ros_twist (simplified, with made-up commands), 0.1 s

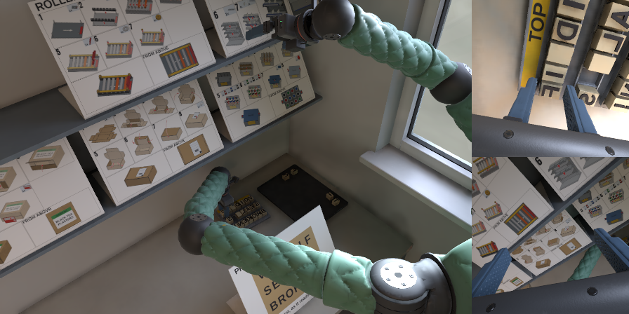R 590 440 945, 69 52 -51, 29 -84 -46, 110. L 836 588 39, 0 0 -100, -91 -41 0, 36. Base. Camera -372 644 1442, 74 -8 -67, -15 -99 -5

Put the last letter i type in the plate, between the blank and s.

right_twist: {linear: {x: -0.002, y: 0.004, z: 0.000}, angular: {x: 0.00, y: 0.00, z: 0.00}}
right_gripper: {position: 0.110}
left_twist: {linear: {x: -0.002, y: -0.035, z: 0.093}, angular: {x: 0.00, y: -0.03, z: 0.01}}
left_gripper: {position: 0.036}
cmd_vel: {linear: {x: 0.000, y: 0.000}, angular: {z: 0.00}}
